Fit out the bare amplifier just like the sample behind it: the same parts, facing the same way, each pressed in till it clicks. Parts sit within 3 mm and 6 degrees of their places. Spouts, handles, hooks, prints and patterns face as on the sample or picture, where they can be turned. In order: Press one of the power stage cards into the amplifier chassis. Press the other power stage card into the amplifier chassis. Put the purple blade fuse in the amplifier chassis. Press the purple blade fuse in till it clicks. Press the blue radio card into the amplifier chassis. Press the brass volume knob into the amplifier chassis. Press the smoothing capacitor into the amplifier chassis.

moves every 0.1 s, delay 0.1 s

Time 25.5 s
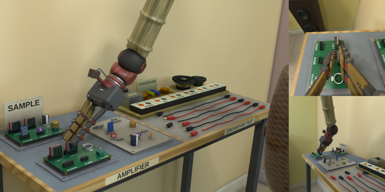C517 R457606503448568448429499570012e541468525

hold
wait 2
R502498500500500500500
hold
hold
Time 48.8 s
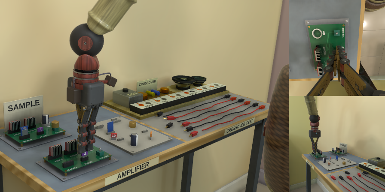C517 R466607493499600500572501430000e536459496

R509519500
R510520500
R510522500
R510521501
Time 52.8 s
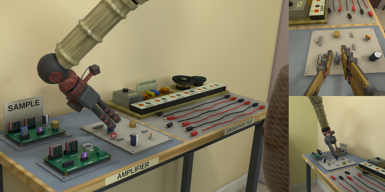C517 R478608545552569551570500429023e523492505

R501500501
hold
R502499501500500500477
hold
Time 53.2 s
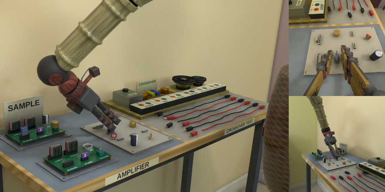C517 R478609545552569551570500429023e523493505

hold
hold
hold
hold
hold
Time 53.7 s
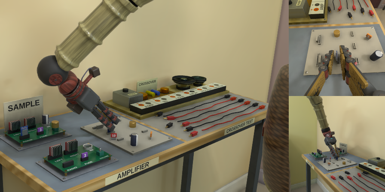C517 R478609545552569551570500429008e523493505

hold
hold
hold
hold
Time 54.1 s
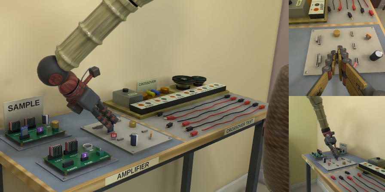C517 R478609545552569551570500429004e523493505

hold
hold
hold
R501487499500502502500
R501477496500505506500
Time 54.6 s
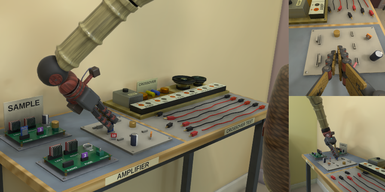C517 R478609545552569551570500429004e523492505

R499472487502513516500
R500476478503523526500
R498481473503530531500
R496486472501533531500
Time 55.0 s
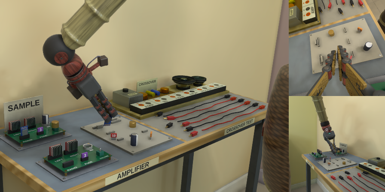C517 R477600539542580543551518416004e526477505

R495491471499535530500
R494494471497537528500
R494495471495538526500
R494495471493539524500
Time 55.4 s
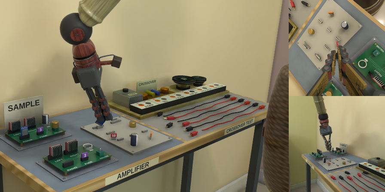C517 R475597525521595523488526404004e536458505

R492495471490540523500
R492496471488541521500
R491497471486541518500
R490497471484541515500
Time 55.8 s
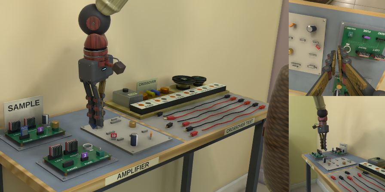C517 R471596513499600503434502425004e543449506

R489497472481540513500
R489497473479540511500
R490497475477540509500
R490498475476539507500
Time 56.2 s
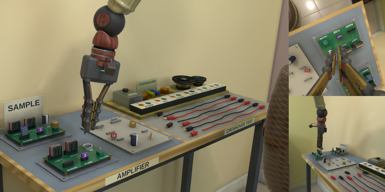C517 R467595502480596482406475475004e547447508

R490499475474538505500
R488499476472537503500
R488500477469536501500
R489501477468534499500
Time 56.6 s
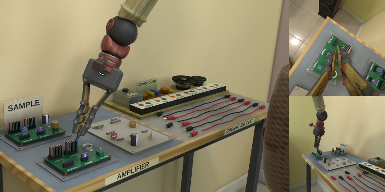C517 R462595492462585463409475534004e550452510

R490504479468531498500
R491507481471526497500
R495513488480517498500
R498516495490508500500
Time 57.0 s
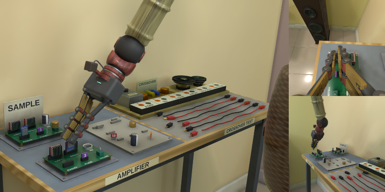C517 R458599484450570449428499569004e550462511

R501512499
hold
R501498500500500500500
hold
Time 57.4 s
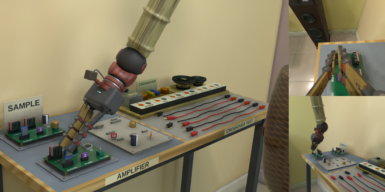C517 R458602484449569448429500571004e549466512

hold
hold
R502500501
R502501501499499500500
R501502500
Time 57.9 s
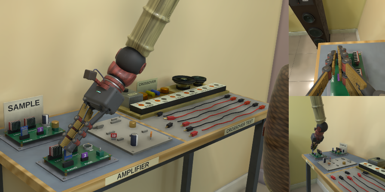C517 R458603484449569448429500570004e548466512

R501502500
R501502500
R502502500
R501502500
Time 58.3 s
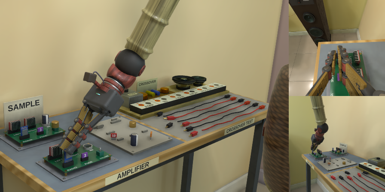C517 R458604484450568447428501570004e548467512

R502502501
R502503501
R502504501
R502504500
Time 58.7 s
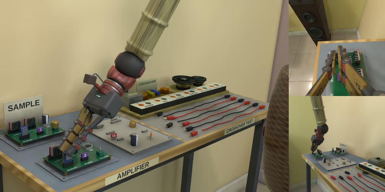C517 R458606484449568447428501570004e547469512

R502504500
R503505499
R503505499
R504507499
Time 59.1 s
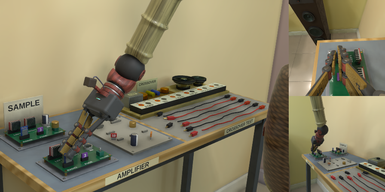C517 R458607484449568447428501570004e547470512

R504509499
R505511499
R505513498
R505516498
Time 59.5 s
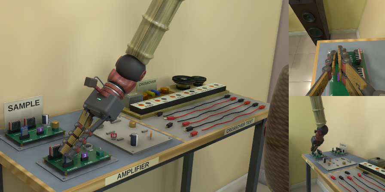C517 R458607484449568447428500570004e547471512

R500499500500500500500
R501499500500500499500
hold
hold
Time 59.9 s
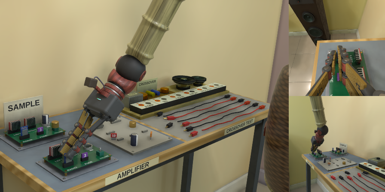C517 R458607484449568447428501570004e547471512

hold
hold
R502498500500500500500
hold
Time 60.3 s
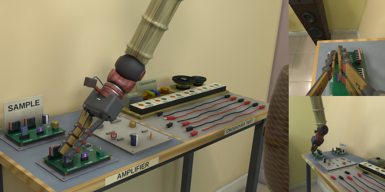C517 R458607484449568447428501570004e547470512

hold
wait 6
R502498500500500500511
hold
hold
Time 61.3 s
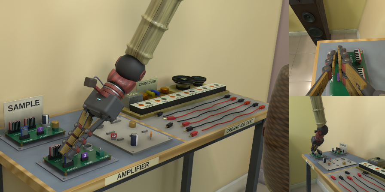C517 R458607484449568447429501570004e547470512

hold
hold
hold
R501493502
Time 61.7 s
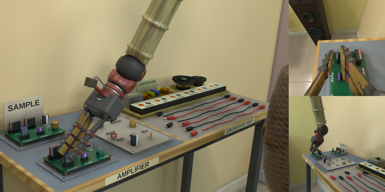C517 R458607484449568447428501570017e547470512

R502484503500500499500
R506478510501501499500
R515479525501503498500
R523484539502505498522
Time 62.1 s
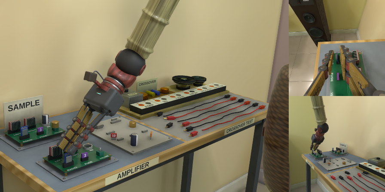C517 R459602486449569448429501571017e550463514

R526488548502506497500
R527492550502506497500
R526494550502506497500
R526497549502506497500
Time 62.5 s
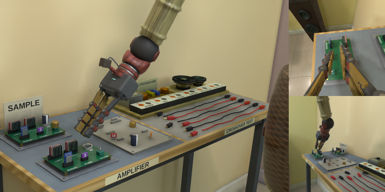C517 R468598503448571454435501576019e555458521

R526497549502506498500
R527498550502506498500
R527499551502506498500
R528501550502507497500
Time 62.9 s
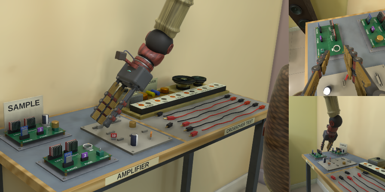C517 R477597523446574460441501581039e561454530

R527502550502507498500
R526503550502507498500
R527505550502507498500
R526507547502506498500
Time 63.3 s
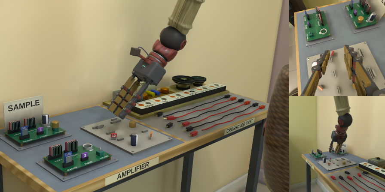C517 R489598546445577467450501587039e569453543

R524510543502506498500
R518512535502505499500
R511515521
R506513508
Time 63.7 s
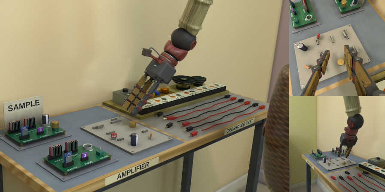C517 R497603562444578473457500590039e572456551

R502507502501501499500
hold
hold
hold
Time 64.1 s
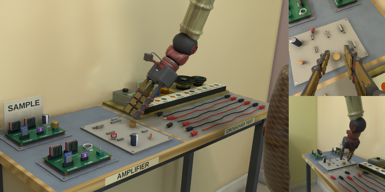C517 R498606563444579474457500590039e572458551

hold
hold
hold
R500499498
hold
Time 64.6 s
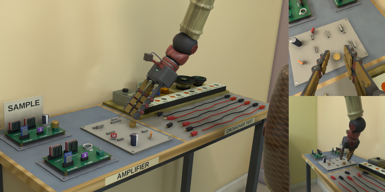C517 R498606563444579474457499590039e571458551

hold
hold
R501504499500500501500
R501510499
R502512499
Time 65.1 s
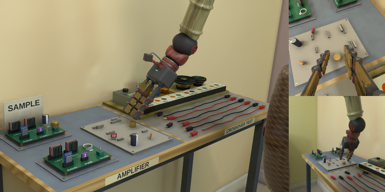C517 R498607563444579474457499590039e571458551

R500508501
R501506500
R501503499
hold
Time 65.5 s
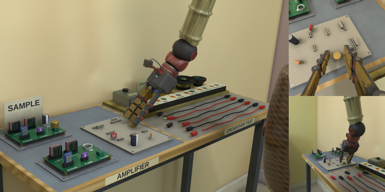C517 R498612563444578474457499590039e570463552

hold
hold
R501499500500500500470
hold
hold
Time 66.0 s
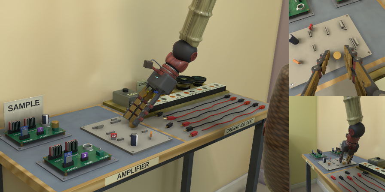C517 R498612563444578474457499590039e570463552

hold
hold
hold
hold
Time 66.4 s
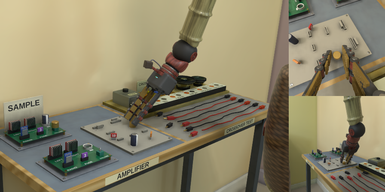C517 R498612563444578474457499590022e570463552

hold
hold
hold
hold
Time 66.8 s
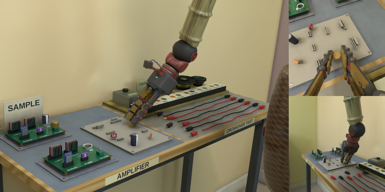C517 R498612563444578474457499590021e570463552

hold
R501488498
R499478495500499500500
R494471482501496500500
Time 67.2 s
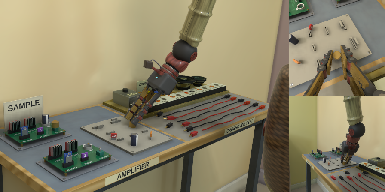C517 R498611563444578474457499590021e570462552

R490473467501493499500
R485477456500491499500
R482483451500490499500
R481489449500490500500
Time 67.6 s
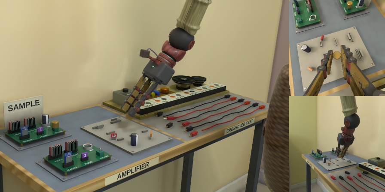C517 R494601552446579471451499587021e570453544

R482491448500490500500
R483494448499490501500
R483495449499489501500
R483498449499489501500
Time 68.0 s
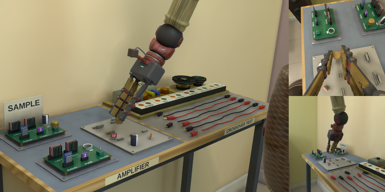C517 R486597531451580464439498579021e564450534

R482499450499489501500
R484503453499490501500
R486505460499492501500
R492509473499495501500
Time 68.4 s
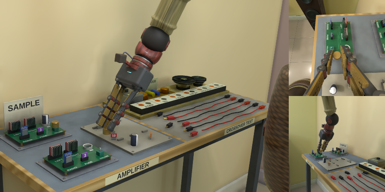C517 R479598510457579457428499569021e558452524

R496511486499497501500
R500508496
hold
hold
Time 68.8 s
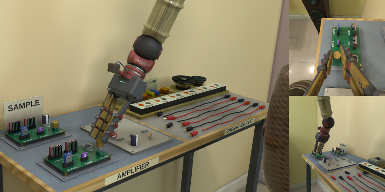C517 R476603502459579454424499565021e554456521

hold
hold
hold
hold
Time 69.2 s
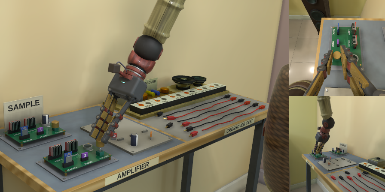C517 R476602502459578454424499565021e554456521

R502498502
hold
hold
hold
hold
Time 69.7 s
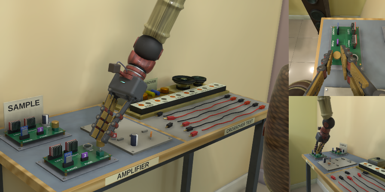C517 R477602503459578454424499565021e554456521

R501500500
R501501500499500500500
R501502500
R501501500
R501502500
